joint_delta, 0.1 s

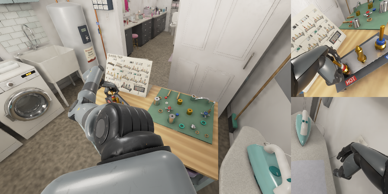R joints 12 46 -12 130 37 -86 30, 527 -238 1109, 0 0 -100, 98 18 0, 34, tips 17 21 123, 26 72 125, 6 72 125, -15 72 121. L joints -41 44 70 57 85 -76 -60, -22 785 957, 1 -10 -100, -91 -42 3, 6, tips 17 -30 108, 25 -59 108, 6 -44 69, -13 -42 61. Torso joints 789. Base. Head 77 43. Camera 69 81 1550, 17 72 -68, 97 -23 0

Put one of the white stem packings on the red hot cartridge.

R500500500500500500500501t500500500i500500500m500500500r500500500 L499498498505497502503494t501498498i500503499m500500500r500500499 B500500500
